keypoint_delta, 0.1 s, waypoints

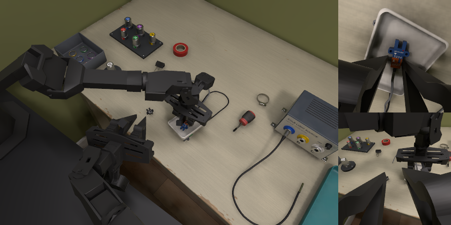R -71 479 264, 36 42 83, 93 -16 -32, 24. L 64 642 352, 12 99 2, -76 8 64, 21. Camera 664, 0 86 51, 100 0 0

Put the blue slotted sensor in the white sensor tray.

R499502500502498501502497501 L499500500496500502503499497
